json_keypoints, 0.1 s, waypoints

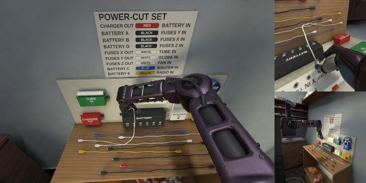R 627 -55 1027, 59 -58 -55, 6 72 -69, 1, tips 13 30 104, 13 49 105, 5 38 53, -9 35 47, -18 35 42. Base. Head -8 38. Camera 138 -13 1516, 78 -11 -61, -14 -99 0
{"arm": {"points": [556.1, 15.1, 1093.5, 626.4, -62.7, 1034.3, 627.7, -47.5, 1019.6], "thumb": [12.7, 29.7, 104.3], "index": [13.2, 49.3, 105.1], "middle": [5.4, 37.8, 53.0], "ring": [-8.7, 35.4, 46.7], "little": [-18.3, 35.1, 42.5]}, "base": [0.0, 0.0, 0.000], "head": [-0.136, 0.657]}

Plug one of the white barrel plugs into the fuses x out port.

{"arm": {"points": [573.7, 12.3, 1093.7, 644.3, -64.8, 1033.9, 645.5, -50.4, 1020.1], "thumb": [13.3, 40.5, 99.8], "index": [15.0, 38.1, 100.9], "middle": [5.4, 36.7, 54.5], "ring": [-8.0, 34.3, 47.8], "little": [-17.7, 34.1, 43.4]}, "base": [-0.1, 0.1, 0.000]}
